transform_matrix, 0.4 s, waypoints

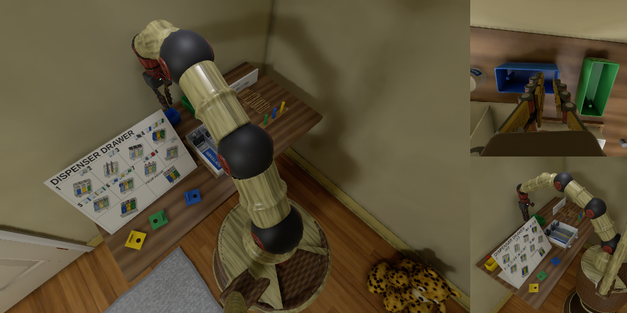R 762 -78 118, -1 0 -100, 15 -99 0, 15. Base. Camera 30 147 857, 36 -32 -87, -66 -75 0
matrix: 0.989 0.150 -0.011 0.762 0.150 -0.989 -0.002 -0.078 -0.011 0.000 -1.000 0.118; gripper: 0.015
base: 0.000 0.000 0.000

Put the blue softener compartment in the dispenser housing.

matrix: 0.989 0.150 -0.010 0.758 0.150 -0.989 -0.002 -0.086 -0.011 0.000 -1.000 0.106
